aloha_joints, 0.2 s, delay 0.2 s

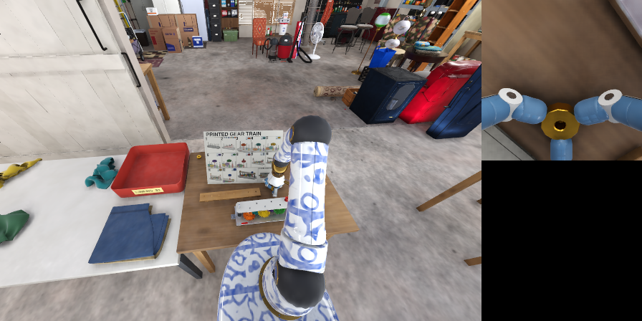R joints 14 44 2 109 -4 27 -117, 487 -95 4, 0 0 -100, -30 95 0, 26, tips 0 -22 132, 17 10 132, -18 10 132. Torso joints 594. Base. Camera 19 142 778, 67 -8 -73, -11 -99 0
[0.250, 0.776, 0.040, 1.905, -0.066, 0.465, -2.043, 0.18, 0.000, -0.022, 0.132, 0.017, 0.010, 0.132, -0.018, 0.010, 0.132, 0.594, 0.000, 0.000, 0.000]

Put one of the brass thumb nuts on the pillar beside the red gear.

[0.246, 0.770, 0.035, 1.906, -0.057, 0.469, -2.025, 0.07, 0.000, -0.019, 0.131, 0.012, 0.007, 0.129, -0.012, 0.007, 0.129, 0.594, 0.000, 0.000, 0.000]
